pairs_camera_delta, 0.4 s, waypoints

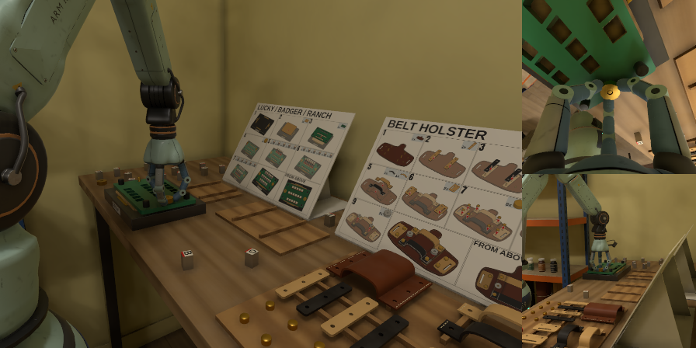R -233 58 802, -3 96 26, 87 15 -47, 23, tips 0 -18 146, 18 11 145, -16 8 145. Base. Camera 337, 3 -96 -27

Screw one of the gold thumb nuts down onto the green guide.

position x=+1 y=+0 z=+1 rotation rx=-0.9 ry=+43.6 rz=+12.1 grip=-15 thumb thumb_x=+0 thumb_y=+11 thumb_z=-5 index index_x=-13 index_y=-7 index_z=-6 middle middle_x=+13 middle_y=-7 middle_z=-7 | base forward=+0 left=+0 turn_left=+0.0
